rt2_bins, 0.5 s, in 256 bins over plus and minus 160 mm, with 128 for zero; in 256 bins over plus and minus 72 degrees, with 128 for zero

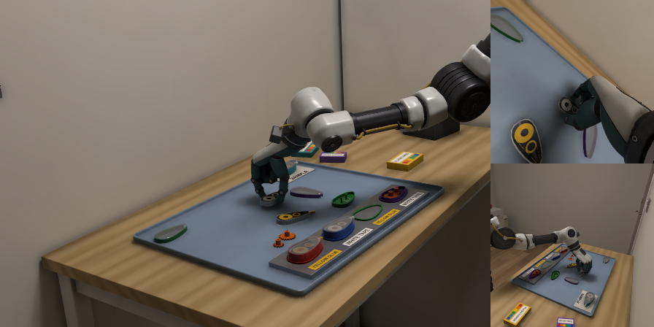R 487 -535 30, -1 0 -100, 39 -92 0, 17, tips 15 25 124, 15 69 125, 7 43 70, -10 40 62, -21 39 55. Base. Camera 1170 617 546, -45 -84 -31, -86 50 -8

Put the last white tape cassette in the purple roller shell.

0 77 164 153 128 128 127 250 128 128 128 128 128 128 128 128 125 128 128 127 127 128 126 128 128 128
